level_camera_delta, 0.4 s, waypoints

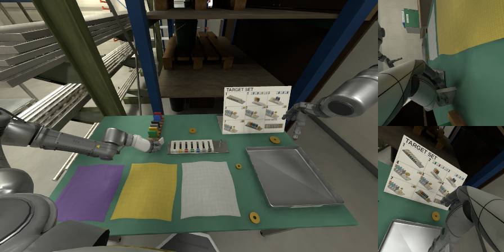R 433 380 388, 0 100 0, 31 0 95, 104, tips 9 -10 133, 25 112 135, 7 113 135, -11 113 131. L -191 597 453, 41 65 64, -84 0 54, 9, tips 16 -38 135, 25 -63 135, 7 -63 135, -10 -43 71. Base. Head 10 44. Camera 633, 0 70 72, 100 0 0

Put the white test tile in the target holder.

R500500500 L500500500500500500491t501489497i499506499m500506498r500500498 B500500500 E500501
